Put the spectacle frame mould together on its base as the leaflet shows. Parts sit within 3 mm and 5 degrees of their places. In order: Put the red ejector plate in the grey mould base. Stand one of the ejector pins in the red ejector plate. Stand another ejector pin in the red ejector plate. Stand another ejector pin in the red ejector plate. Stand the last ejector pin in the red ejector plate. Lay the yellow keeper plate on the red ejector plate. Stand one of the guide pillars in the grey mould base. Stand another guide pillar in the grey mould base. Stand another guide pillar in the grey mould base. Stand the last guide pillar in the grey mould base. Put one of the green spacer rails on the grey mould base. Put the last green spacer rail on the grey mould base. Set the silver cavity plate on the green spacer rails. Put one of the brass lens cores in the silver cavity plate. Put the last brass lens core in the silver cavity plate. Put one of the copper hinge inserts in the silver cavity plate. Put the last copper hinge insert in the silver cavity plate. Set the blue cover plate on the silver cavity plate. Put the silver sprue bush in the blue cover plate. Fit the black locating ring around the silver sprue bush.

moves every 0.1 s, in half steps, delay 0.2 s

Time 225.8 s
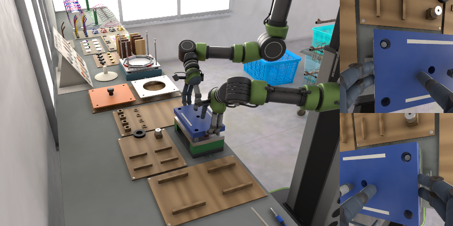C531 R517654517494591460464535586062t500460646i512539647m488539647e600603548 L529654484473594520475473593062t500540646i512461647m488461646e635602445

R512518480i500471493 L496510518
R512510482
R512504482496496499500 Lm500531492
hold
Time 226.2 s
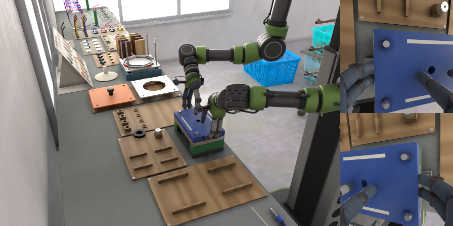C531 R517658517494592461464535587062t500460646i512539647m488539647e600603548 L529659484473594521474472592062t500540646i512461647m488461646e635602445

hold
hold
Ri500472493 Lm500530493
hold
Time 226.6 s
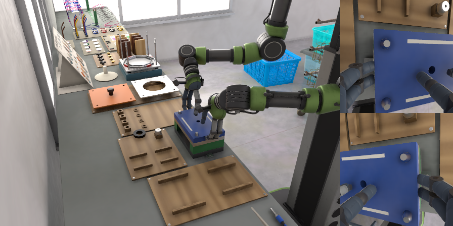C531 R517659517494592461464534587061t500460646i512538646m488539646e600603548 L530659484473594521474472593061t500540646i512461647m488462646e635602445

L494492519
Ri500473494
Lm500529493
Rm500468492
R511500488 L495492513
R509500496i500474494 L499492504i500532492
R505500505 L503492496
R502498513m500470492 L506492489
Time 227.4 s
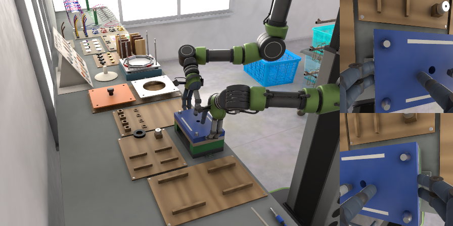C531 R517659517494592461464534587061t500460646i512538646m488538646e600603548 L530659484473594521474472593061t500540646i512461646m488462646e635602445

R498496518i500478496 L508490481m500524494
R495492524i500482496m500477493 L511488476i500523494m500520495
R496480522i500488497m500482495 L511476478i500517495m500513496
R499466516i500495498m500489497 L508460483i500510497m500506498
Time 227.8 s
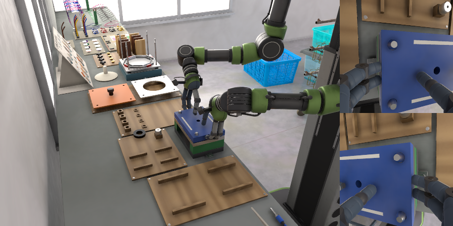C531 R517659519495592460463535586053t500460646i512530645m488530645e598603549 L530659482473594522475471592052t500540646i512471645m488471645e636603445

R496454507502504498500i500502501m500497500 L503450484500496498500i500501500m500499500
R490450498505510497500i500516504m500504502 L496446479499492496500i500482505m500484504
R474458487509518496500i500519504m500519505 L486452460498482491500i500477505m500479504
R456472475512528492500i500516502m500522504 L474462438495474487500i500480503m500482503
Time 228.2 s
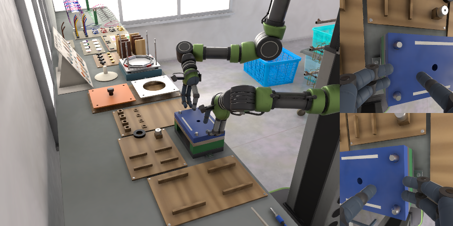C531 R516656522495591459463536585039t500460646i512518643m488514641e597602549 L531656478472593523475470592037t500540646i512487641m488484642e637603444

R443486468516534491500m500518503 L462470417493466482500i500488501
R434496462518540489500i500504500m500510501 L456476403492460478500
R432502462518542489500 L454480397490456478500m500498500
R430504461520544490500 L454482395490456478500
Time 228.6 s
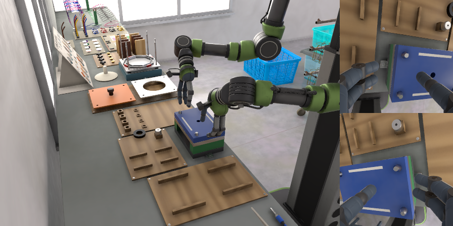C531 R510650520494594466476532592059t500460646i512537647m488535647e595602549 L528648470476595518463473589059t500540646i512464646m488463646e634602444

R432506462520544490500 L454482395488456477500
R432508462520544490500 L452482394491456476500
R436516465520544490500 L452482396490456478500
R436524465520544490500 L453482399490458478500
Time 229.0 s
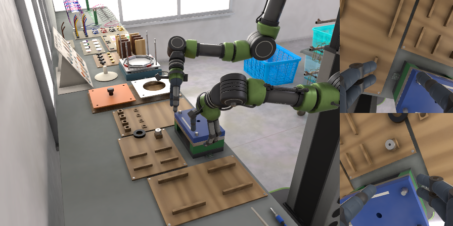C531 R500651515494597476496524597061t500460646i512538647m488538647e588601547 L521646456484598510443482580061t500540646i512462647m488461646e625601442

R441534468520542492500 L461484412491466482500
R449542471520540492500 L469486430493474486500
R462550478518538491500 L482490456496484491500
R473556482518536491500 L493494476497490495500
